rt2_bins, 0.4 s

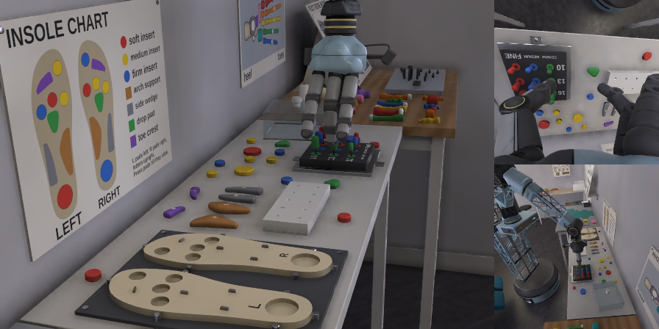R 747 -148 893, -5 12 -99, -37 92 13, 77, tips 0 -50 177, 30 122 159, 0 50 178, -30 124 157. Base. Camera 155 814 1210, 61 -72 -32, -77 -64 -3

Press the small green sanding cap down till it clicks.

0 119 125 109 128 128 128 122 128 126 127 128 128 128 128 128 128 128 128 128 128 128 128
